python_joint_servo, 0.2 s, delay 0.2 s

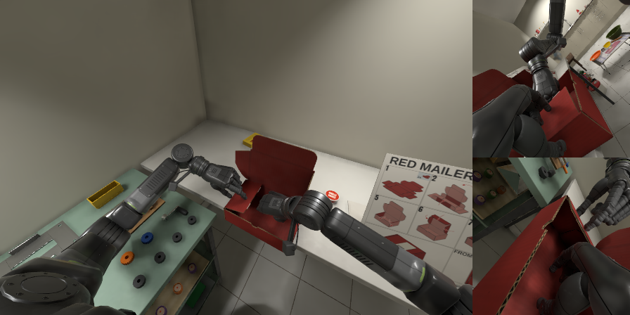R joints 56 21 -72 102 44 -59 -12, 451 58 838, 35 -5 -93, 16 99 0, 29, tips 14 16 124, 15 77 125, 6 43 74, -10 40 66, -22 39 59. L joints 29 40 -16 91 108 -83 -83, 439 186 898, 15 -50 -85, 16 86 -48, 33, tips 15 -16 124, 14 -85 125, 7 -43 74, -10 -40 66, -21 -39 60. Torso joints 291. Base. Head 22 38. Camera 90 34 1391, 71 30 -64, 38 -93 -1
right.servo_j([0.972, 0.359, -1.261, 1.775, 0.762, -1.031, -0.214])
right.gripper.move(0.029)
right.move_thumb(0.014, 0.016, 0.124)
right.move_index(0.015, 0.077, 0.125)
right.move_middle(0.006, 0.043, 0.074)
right.move_ring(-0.010, 0.040, 0.066)
right.move_little(-0.022, 0.039, 0.059)
left.servo_j([0.498, 0.690, -0.284, 1.585, 1.881, -1.449, -1.444])
left.gripper.move(0.033)
left.move_thumb(0.015, -0.016, 0.124)
left.move_index(0.014, -0.085, 0.125)
left.move_middle(0.007, -0.043, 0.074)
left.move_ring(-0.010, -0.040, 0.066)
left.move_little(-0.021, -0.039, 0.060)
torso.move(0.291)
base.move(0.000, 0.000, 0.000)
head.move(0.386, 0.661)

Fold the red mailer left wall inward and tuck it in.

right.servo_j([0.956, 0.364, -1.267, 1.759, 0.761, -1.007, -0.222])
right.gripper.move(0.014)
right.move_thumb(0.021, 0.022, 0.124)
right.move_index(0.016, 0.075, 0.125)
right.move_middle(0.006, 0.044, 0.074)
right.move_ring(-0.010, 0.041, 0.065)
right.move_little(-0.021, 0.039, 0.058)
left.servo_j([0.525, 0.699, -0.343, 1.639, 1.778, -1.426, -1.387])
left.gripper.move(0.034)
left.move_thumb(0.015, -0.014, 0.124)
left.move_index(0.015, -0.084, 0.126)
